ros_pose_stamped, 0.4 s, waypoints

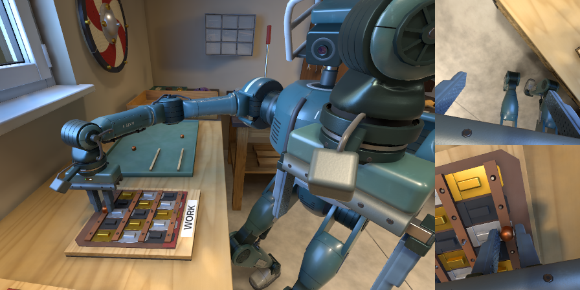R 603 -210 45, -1 0 -100, 80 -60 -1, 23. L 415 243 250, 0 0 -100, 0 -100 0, 110. Base. Camera 613 307 455, -52 -72 -46, -82 58 2
right_pose: {position: {x: 0.6034, y: -0.2095, z: 0.0445}, orientation: {x: -0.893, y: -0.450, z: 0.002, w: 0.004}}
right_gripper: {position: 0.0230}
left_pose: {position: {x: 0.4147, y: 0.2429, z: 0.2504}, orientation: {x: 1.000, y: 0.000, z: 0.000, w: 0.000}}
left_gripper: {position: 0.1100}
base: {forward: 0.0000, left: 0.0000, turn_left: 0.000}

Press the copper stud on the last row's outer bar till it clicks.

right_pose: {position: {x: 0.6034, y: -0.2095, z: 0.0430}, orientation: {x: -0.893, y: -0.450, z: 0.001, w: 0.004}}
right_gripper: {position: 0.0000}
left_pose: {position: {x: 0.4147, y: 0.2429, z: 0.2503}, orientation: {x: 1.000, y: 0.001, z: 0.000, w: 0.001}}
base: {forward: -0.0001, left: -0.0001, turn_left: 0.000}
